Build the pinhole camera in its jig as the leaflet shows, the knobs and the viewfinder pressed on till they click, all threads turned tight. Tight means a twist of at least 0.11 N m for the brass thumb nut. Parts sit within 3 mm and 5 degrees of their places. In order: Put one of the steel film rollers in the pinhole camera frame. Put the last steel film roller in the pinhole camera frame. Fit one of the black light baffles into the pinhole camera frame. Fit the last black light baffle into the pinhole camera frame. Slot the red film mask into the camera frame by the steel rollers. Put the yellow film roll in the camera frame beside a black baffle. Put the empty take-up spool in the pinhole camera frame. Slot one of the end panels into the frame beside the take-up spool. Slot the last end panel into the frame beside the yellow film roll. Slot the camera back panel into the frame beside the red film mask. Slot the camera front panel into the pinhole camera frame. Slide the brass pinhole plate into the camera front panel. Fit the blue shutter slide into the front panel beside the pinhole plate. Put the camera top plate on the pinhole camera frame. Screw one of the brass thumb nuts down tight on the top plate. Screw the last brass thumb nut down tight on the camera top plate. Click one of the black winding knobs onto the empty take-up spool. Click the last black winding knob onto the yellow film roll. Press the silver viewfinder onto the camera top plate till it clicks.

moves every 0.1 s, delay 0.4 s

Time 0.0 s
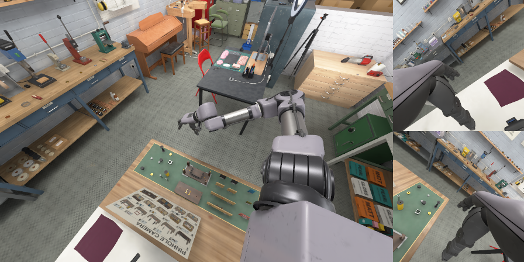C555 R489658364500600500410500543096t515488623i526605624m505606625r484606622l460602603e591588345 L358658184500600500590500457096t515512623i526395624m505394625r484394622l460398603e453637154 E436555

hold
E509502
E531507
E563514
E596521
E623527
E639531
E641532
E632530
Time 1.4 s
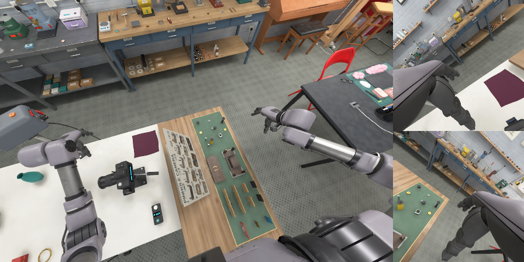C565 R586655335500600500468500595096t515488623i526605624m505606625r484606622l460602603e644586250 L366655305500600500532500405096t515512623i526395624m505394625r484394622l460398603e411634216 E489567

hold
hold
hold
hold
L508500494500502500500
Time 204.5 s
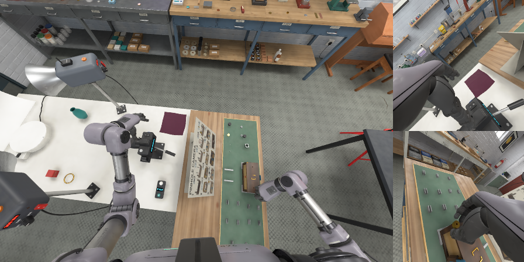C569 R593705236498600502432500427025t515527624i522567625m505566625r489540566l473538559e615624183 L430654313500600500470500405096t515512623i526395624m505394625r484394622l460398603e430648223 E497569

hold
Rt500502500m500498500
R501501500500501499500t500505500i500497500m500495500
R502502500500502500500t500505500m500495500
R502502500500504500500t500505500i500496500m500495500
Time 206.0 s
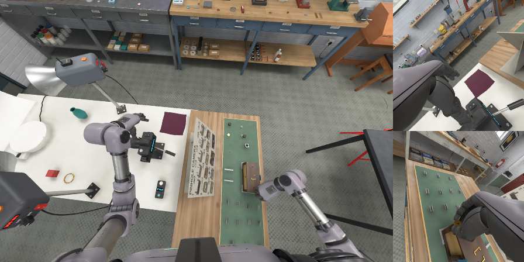C569 R593706235501600499409500458011t515535623i522561624m505561626r489540563l473538557e624614182 L430654313500600500470500405096t515512623i526395624m505394625r484394622l460398603e430648223 E497569

R501500500501547500500l500500498
R499500500501544500500
R499499500502541500500m500495498r500501498l500501498
R499499500502540500500
R499499500501539500500
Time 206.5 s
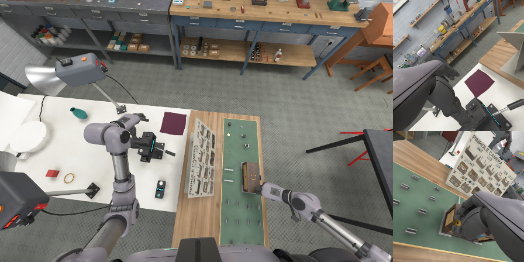C569 R593706235500600499414501551010t515536623i522561624m505559625r489540559l473538554e632595176 L430654313500600500470500405096t515512623i526395624m505394625r484394622l460398603e430648223 E497569

R499500501501538499500i500496499r500501499l500501498
R499500501501537499500
R499500501501538499500
R500500501501541499500t501506498i500497499m500496498r500501499l500501500
R499500501501543499500m500497499
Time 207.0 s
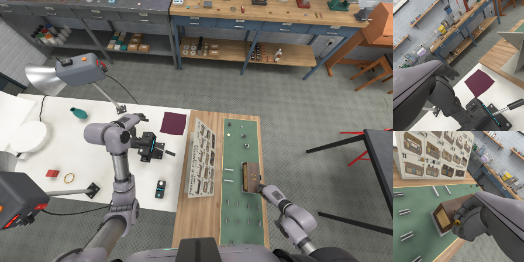C569 R593706235500600499470500595010t515536624i522561624m505559625r488541557l473539552e609605152 L430654313500600500470500405096t515512623i526395624m505394625r484394622l460398603e430648223 E497569

R500500501501548500500t501507498m500496498
R500499501500552500500t501508498i500496499
R500499501500554499500
R500500501500555499500
R501500501500555500500
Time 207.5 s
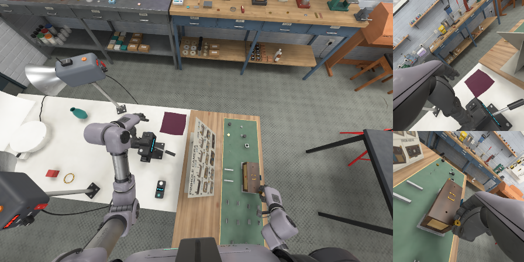C569 R593706235500600500545500589010t515535624i522561624m505559625r488543556l472540551e583616144 L429654313500600500470500405096t515512623i526395624m505394625r484394622l460398603e430648223 E497569

R501500501499556500500
R501500501499556500500
R501500500499554500500
R501500500498555500500
R501499500498551500500
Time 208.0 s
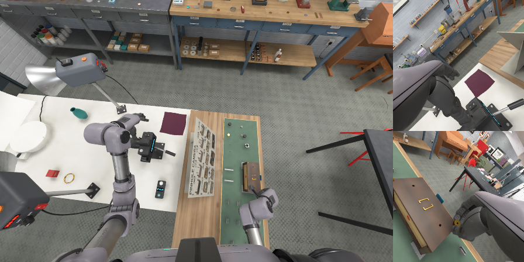C569 R593706236500600501600500508010t515535624i522561624m505559625r488543556l472540551e558634156 L430654313500600500470500405096t515512623i526395624m505394625r484394622l460398603e430648223 E497569

R502499500498532500500
hold
hold
hold
hold
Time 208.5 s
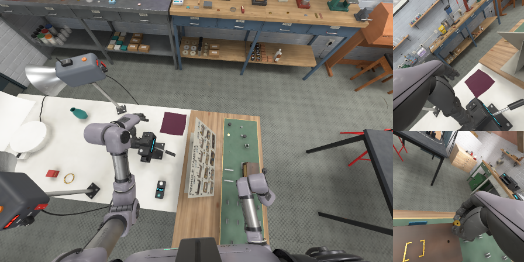C569 R593706236500600500570500428010t515535624i522560624m505559625r488543556l472540551e561645175 L430654314500600500470500405096t515512623i526395624m505394625r484394622l460398603e430648223 E497569

Rt501507498i500498499m500498500
R501499499500499500500t500502500i500499500m500499500
R501498499500496500500t500499500i500501500m500501500
R501498499500492500500
R500499500500486501500i500501500
R500500500500471501500t500500499i500502500m500502500
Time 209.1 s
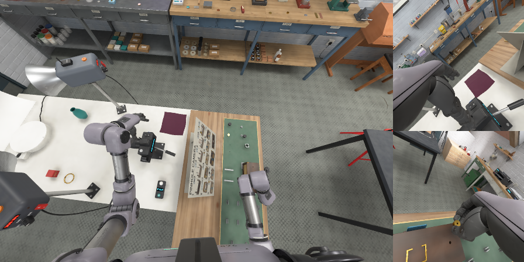C569 R593706236500600499569500428011t515534624i522560624m505559625r488543556l472540551e562645175 L430654314500600500470500405096t515512623i526395624m505394625r484394622l460398603e430648223 E497569

R500500499501457500500t500498499i500504500m500503500
R499500498501450500500t500497500m500504500
R500500499501449499500i500501500
R500500500501448499500t500498500m500502500r500500501l500500501
R499500499501448500500i500500501m500502500r500499505l500499504
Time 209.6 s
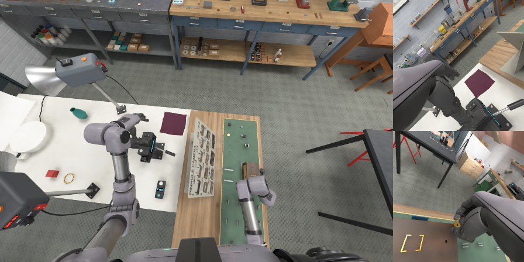C569 R593705236499600499593501463016t515531624i522563624m505561625r488543556l472540551e557641166 L430654314500600500470500405096t515512623i526395624m505394625r484394622l460398603e430648223 E497569

R500499499501448501500i500502501
R500499499501448501500r500499505l500499504
R500499499501449501500r500499505l500499504
R500500499501449501500i500501500r500499505l500499504
R500500499501449501500r500499504l500499503
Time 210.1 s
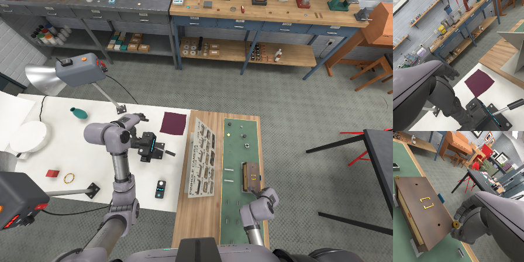C569 R593705235501600498584500553022t515528624i522565625m505565625r488542560l472539554e566626148 L430654313500600500470500405096t515512623i526395624m505394625r484394622l460398603e430648223 E497569

R500500500500450501500r500499502l500499502
R501500500500454501500
R501499501501459501500
R501499500500462501500
R500499500500461501500
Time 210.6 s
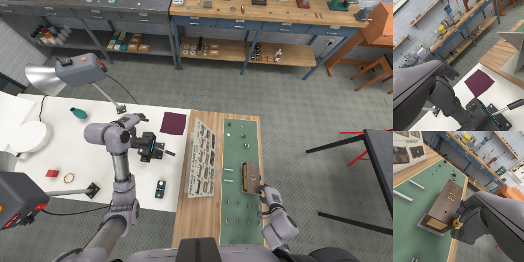C569 R593705235501600499506501600023t515528624i522566625m505566625r489540566l473538559e596610146 L430654313500600500470500405096t515512623i526395624m505394625r484394622l460398603e430648223 E497569

R501500501499462500500
R501500501499462500500
R500500501499460501500
R500499500499460501500
R499499501499455501500
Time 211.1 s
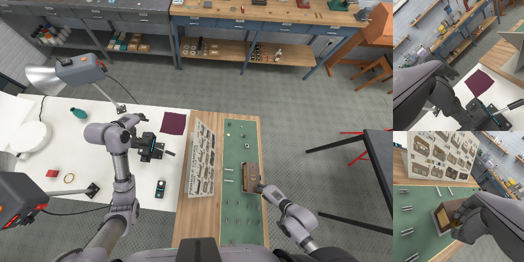C569 R593705235501600501438500578023t515528624i522566625m505566625r489540566l473538560e622599162 L430654313500600500470500405096t515512623i526395624m505394625r484394622l460398603e430648223 E497569

R500499501499450500500
R500499501499448500500
R500499500498449500500
R500500500498448500500
R500500501499448500500
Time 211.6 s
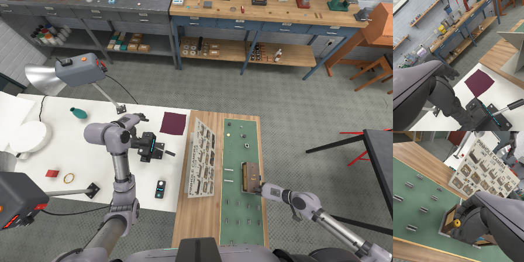C569 R593705235501600502400501509023t515528624i522566625m505566625r489540566l473538560e633598182 L430654314500600500470500405096t515512623i526395624m505394625r484394622l460398603e430648223 E497569

R501500501499450499500
R501500501499454498500
R499500501498472498500
R500499500498490498500
R502499500
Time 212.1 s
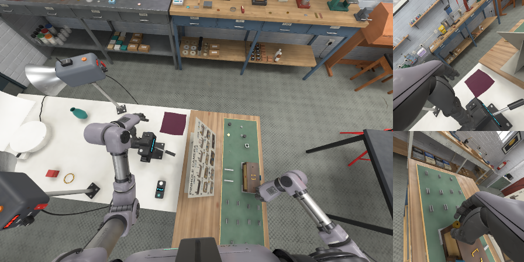C569 R593705235498600502434500425023t515528624i522566625m505566625r489540566l473538560e615625183 L430654313500600500470500405096t515512623i526395624m505394625r484394622l460398603e430648223 E497569

hold
R499501500t500501500i500498500m500499500
R500502500500501500500t500504500i500495500m500496500
R500502500500502500500
R500501500500504500500i500495500m500496500
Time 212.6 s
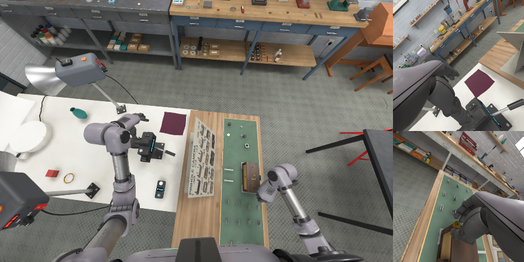C569 R593705236499600500455500411023t515528624i522566625m505566625r489540566l473538560e605633183 L430654313500600500470500405096t515512623i526395624m505394625r484394622l460398603e430648223 E497569

R500500500500506500500t500503500m500497500
R501500500500510500500t501500500i500499500m500499500
R501500500500518500500t501504499i500497499m500498499r500500499l500500499
R501500500500533500500t501508497i500496498m500496498r500500497l500500497
R501500500500547500500t501509497i500495498
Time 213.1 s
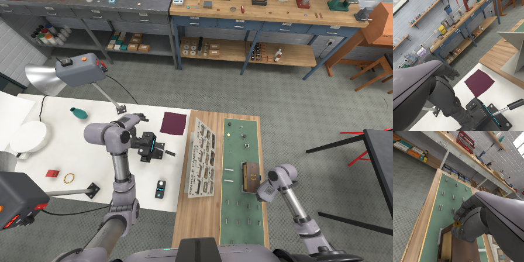C569 R593706236500600500450500413014t515532624i522561625m505561625r489540566l473538560e606632183 L430654313500600500470500405096t515512623i526395624m505394625r484394622l460398603e430648223 E497569

R501499500501554500500m500495499r500500497
R500499500501556501500m500495498r500500497l500500498
R500499500501555501500t501506499l500500498
R501499501501554500500r500500497l500500498
R501499500501550500500i500495499r500501497l500500498
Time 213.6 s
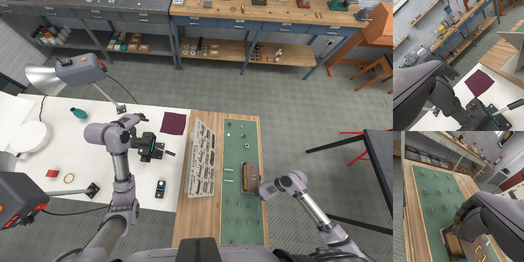C569 R593706235501600500407501462010t515535623i522559625m505561625r489540563l473538557e625613182 L430654313500600500470500405096t515512623i526395624m505394625r484394622l460398603e430648223 E497569

R501500500501546500500t501507498l500501498
R499500501502543500500r500501497l500501498
R499499501502540500500
R499499501501539500500r500501498l500501498
R499500500501539500500
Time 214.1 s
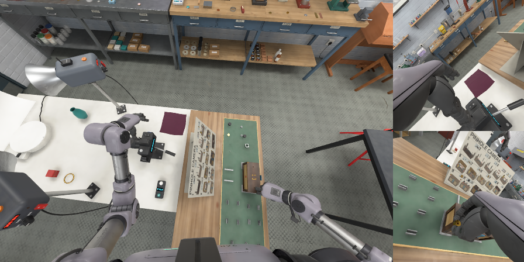C569 R593706235501600499416501554010t515535624i522559625m505560624r488541558l473538554e631595175 L430654314500600500470500405096t515512623i526395624m505394625r484394622l460398603e430648223 E497569

R499500500501538499500
R500500500501538499500
R500500500500541499500
R500501500500543499500
R500500501501546499500
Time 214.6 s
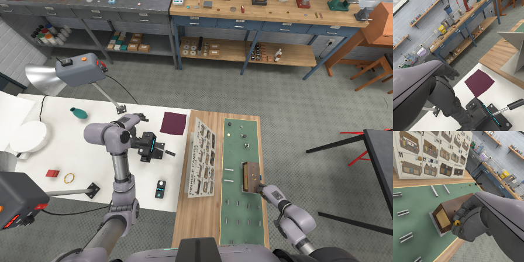C569 R593706235500600499473501596010t515535623i522559625m505560624r488542556l472539551e608605151 L429654313500600500470500405096t515512623i526395624m505394625r484394622l460398603e430648223 E497569

R500500501501551499500
R500500501500554500500
R500500501500555500500
R501500500500555499500
R501500500499555499500
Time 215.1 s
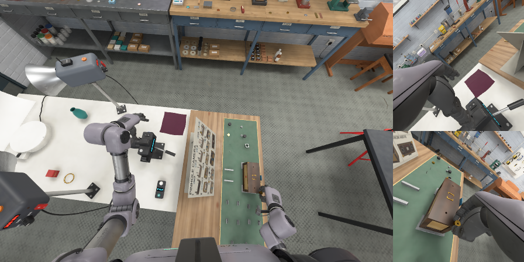C569 R593706235500600500552500585010t515535623i522559625m505560624r488542556l472539551e580617144 L430654313500600500470500405096t515512623i526395624m505394625r484394622l460398603e430648223 E497569

R501500500499555500500
R501500500499555500500
R501500499499555500500
R501500499498555500500
R501499499498544500500m500498499r500501500l500501499
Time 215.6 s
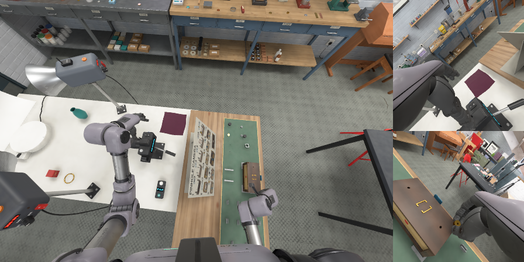C569 R593706236499600501600501500010t516535623i522559625m505560624r488542556l472539551e557635157 L430654314500600500470500405096t515512623i526395624m505394625r484394622l460398603e430648223 E497569

R502499500498523500500
hold
Rt501510497m500497499
hold
R501499499t500505499i500497500m500498500
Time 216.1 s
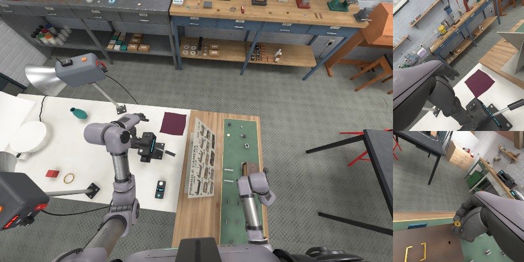C569 R593706236500600500569500428010t515534624i521558625m505560624r488543556l472540551e562645175 L430654314500600500470500405096t515512623i526395624m505394625r484394622l460398603e430648223 E497569

R500498498500498501500t500501500i500499500m500500499
R500498498500494501500t500499500i500501500m500501500
R500499499499490500500
R500500499499480500500t500500499i500501499m500502500
R500500499500465500500t500500499i500502500m500502500
R500500499501453500500t500497500i500504500m500504500
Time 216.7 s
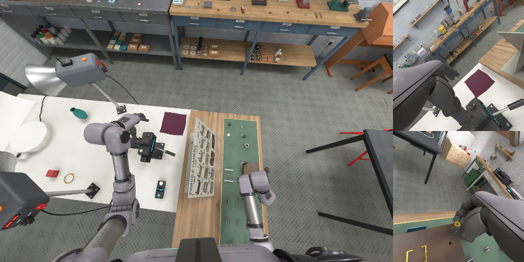C569 R593705236499600500570500428012t515532624i521559626m505559624r488543556l472540550e562645174 L430654314500600500470500405096t515512623i526395624m505394625r484394622l460398603e430648223 E497569

R499500499501448500500t500497500
R500500499501448500500t500497500
R500500500501448500500t500499500i500503500m500501500r500498504l500499503
R500499500501448500500t500499500m500501500r500499505l501498505
R500499499501447500500m500502501r500499505l501498506
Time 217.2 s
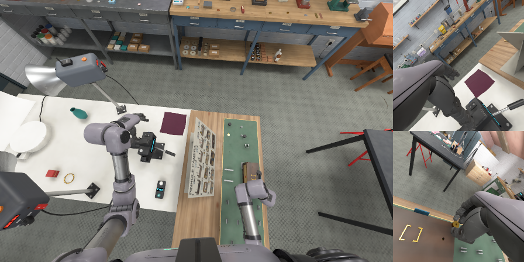C569 R593705235500600498598500478018t515530624i522562625m505563624r488543556l472540550e556637161 L429654313500600500470500405096t515512623i526395624m505394625r484394622l460398603e430648223 E497569

R500499499501448501500i500501500r500499505l500498505
R500499500501447501500r500499505l500499504
R500499500501448501500r500499504l500500503
R500500499500448501500t500500501
R500500499500450501500
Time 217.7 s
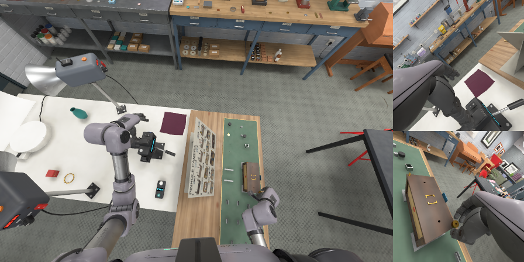C569 R593705235502600498575500566023t515528624i522566625m505566625r488542561l473538556e572621145 L430654313500600500470500405096t515512623i526395624m505394625r484394622l460398603e430648223 E497569

R500499501501455501500
R500499501501461501500
R500499501500462501500
R501499500500461501500
R501499501500461501500
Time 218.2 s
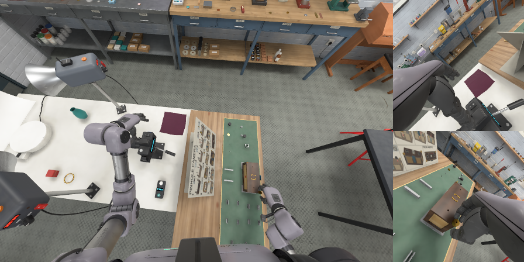C569 R593705235502600499492501600024t515527625i522566625m505566625r489540566l473538559e602607148 L430654314500600500470500405096t515512623i526395624m505394625r484394622l460398603e430648223 E497569

R501499501499460500500
R500499501499461500500
R500499501499458501500
R500499501499453501500
R499499501499450501500
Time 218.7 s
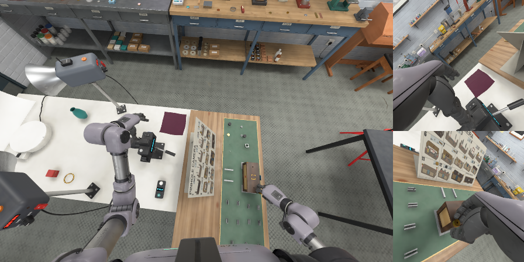C569 R593705235501600501428500570024t515528625i522566625m505566625r489540566l473538559e628596170 L430654314500600500470500405096t515512623i526395624m505394625r484394622l460398603e430648223 E497569

R499499500499449501500
R500499501499448500500
R501500501499449499500
R501500501499449499500
R500500501499448499500
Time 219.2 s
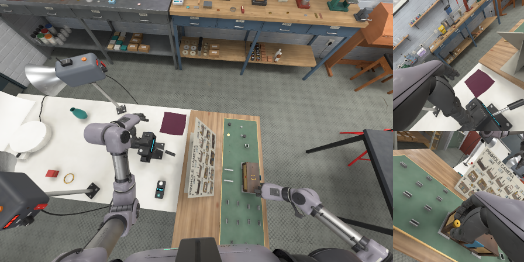C569 R593705235500600502400500492024t515528625i522566625m505566625r489540566l473538559e630604182 L430654313500600500470500405096t515512623i526395624m505394625r484394622l460398603e430648223 E497569

R500500502499459499500
R499500501498481498500
hold
hold
hold
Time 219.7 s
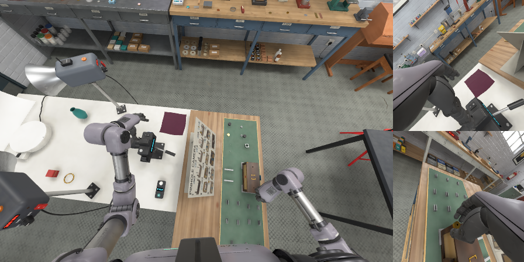C569 R593705235497600502447500415024t515528625i522566625m505566625r489540566l473538559e608631183 L430654314500600500470500405096t515512623i526395624m505394625r484394622l460398603e430648223 E497569

R500500500500501500500t500504500i500497500m500497500
R501501501500502500500t500506500i500496500m500495500
R501502501500503500500i500496500m500495500
R500501500500504500500i500496500m500496500
R500500500500507500500t500505498i500498499m500498499
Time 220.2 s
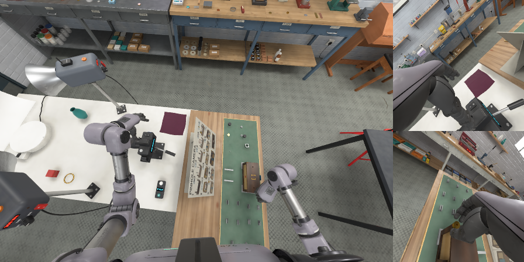C569 R593705235499600500455500411024t515528625i522566625m505566625r489540566l473538559e605633183 L430654313500600500470500405096t515512623i526395624m505394625r484394622l460398603e430648223 E497569

R500500500500512500500t500509497i500497499m500497498r500500498l500500498
R500500499500524500500t501512497i500496499m500495498r500500497
R500500499501540500500t501510497m500495498l500500497
R501499499501551500500r500500497
R500499499500555501500i500496499m500495498r500500497l500500498
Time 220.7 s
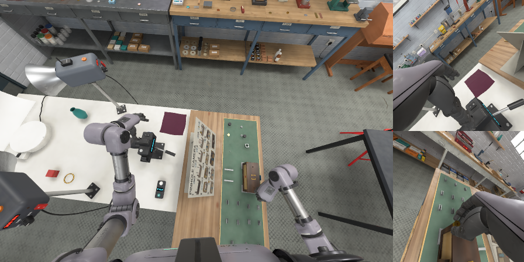C569 R593706236499600500447500415012t515534624i522561625m505561625r489540566l473538559e609630183 L430654313500600500470500405096t515512623i526395624m505394625r484394622l460398603e430648223 E497569

R500500499500556501500l500500498
R500500499501555501500r500500497l500500498
R500499500501553500500
R501500500501549500500t502508498r500501497l500501498
R500500500502545500500
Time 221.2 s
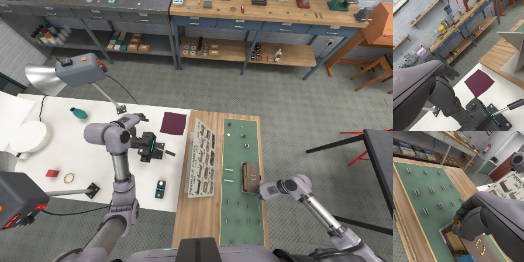C569 R593706235501600500402501480010t514536624i522560625m505560625r489540561l473538556e630604182 L430654313500600500470500405096t515512623i526395624m505394625r484394622l460398603e430648223 E497569

R499499500502542500500
R498499500501540500500m500497499r500501499l500501498
R499500500501540500500t501507498
R500500500501539499500t501506498i500497499r500501499
R499500501501539499500t501505498m500498499l500501499
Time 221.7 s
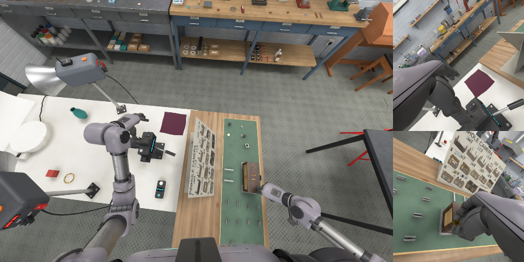C569 R593706235501600500424501565010t515536624i522561625m505560625r488541557l473539553e626597167 L430654313500600500470500405096t515512623i526395624m505394625r484394622l460398603e430648223 E497569

R499500501501539499500t501504499l500501500
R500500501501541499500t501505499i500496499r500500501
R500500501501543499500t501507498i500495498m500497499
R500500501500548499500t501508498
R499500501500553500500r500501499
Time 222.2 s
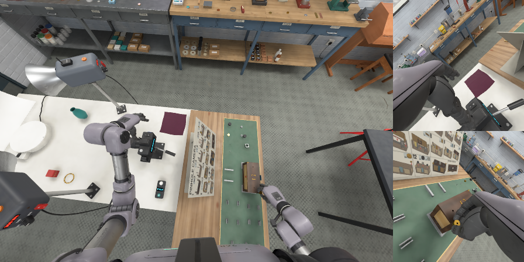C569 R593706235500600499486501599010t515535624i522561625m505560625r488542556l472540551e600608147 L430654313500600500470500405096t515512623i526395624m505394625r484394622l460398603e430648223 E497569

R500500501500554500500t501507498
R501500501500555499500
R501500501500555499500
R500500500499554499500
R501500500499555500500
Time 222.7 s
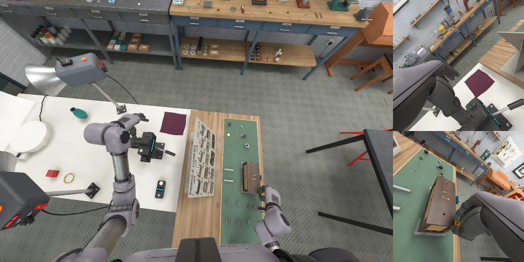C569 R593706235500600499567501574010t515535624i522560625m505560625r488543556l472540551e571622145 L430654313500600500470500405096t515512623i526395624m505394625r484394622l460398603e430648223 E497569

R501500500499555500500
R502500500499556500500
R501500500498554500500
R502499499498536500500
R502499499498514500500
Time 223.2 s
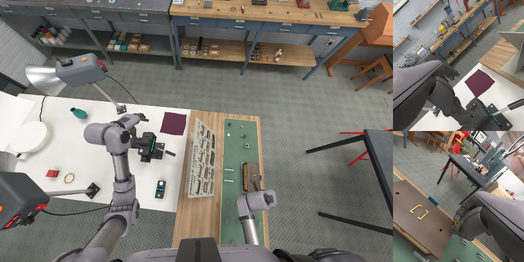C569 R593706236499600501598501483010t515535624i522560625m505560625r488543556l472540551e557639163 L429654314500600500470500405096t515512623i526395624m505394625r484394622l460398603e430648223 E497569

hold
hold
Rt501507498i500497499m500499499
R501499499499498501500t500503499i500499500m500499500
R501499499499496501500t500499500i500501500m500501500
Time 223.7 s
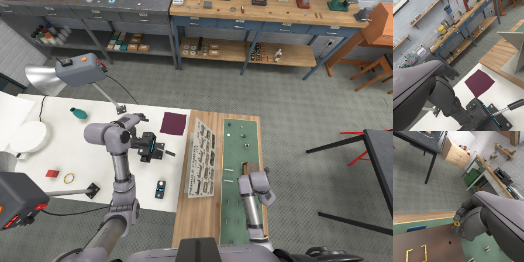C569 R593706236500600500568500427010t515534624i522560624m505559625r488543556l472540551e562645175 L430654313500600500470500405096t515512623i526395624m505394625r484394622l460398603e430648223 E497569

R501499499500492501500
R501499499500488501500i500501500
R500500499500475500500t500500499i500502500m500502500
R500501500500459500500t500499499i500503500m500503500
R499501498500451500500t500496500i500504500m500505500
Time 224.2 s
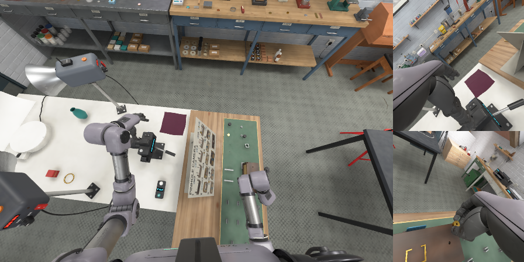C569 R593705236499600499571500429013t515532625i522560624m505560625r488543556l472540551e562645174 L430654314500600500470500405096t515512623i526395624m505394625r484394622l460398603e430648223 E497569

R500500499501448500500t500496500i500502500
R500499500501448500500
R500499500501448500500i500501500r500498504l500498504
R500500499501447500500m500501500r500499505l501498505
R500500499501448501500i500502501r500499505l501498506
